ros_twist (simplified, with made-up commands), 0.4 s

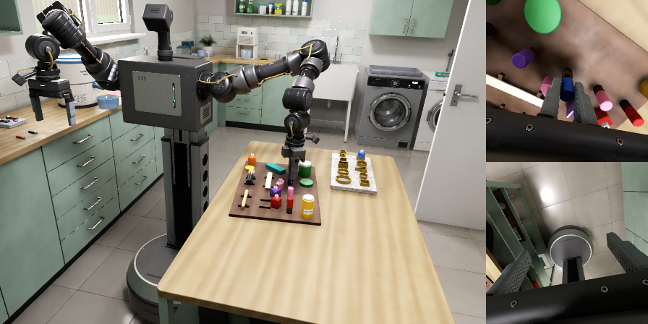R 586 -92 323, 0 0 -100, 0 -100 0, 110. L 214 593 86, 0 0 -100, 89 45 0, 19. Base. Camera 1441 753 665, -88 -25 -40, -29 96 3

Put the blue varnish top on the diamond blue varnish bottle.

right_twist: {linear: {x: 0.000, y: 0.000, z: 0.000}, angular: {x: 0.00, y: 0.00, z: 0.00}}
right_gripper: {position: 0.110}
left_twist: {linear: {x: -0.158, y: 0.098, z: 0.073}, angular: {x: -0.01, y: 0.01, z: 1.05}}
left_gripper: {position: 0.000}
cmd_vel: {linear: {x: 0.000, y: 0.000}, angular: {z: 0.000}}
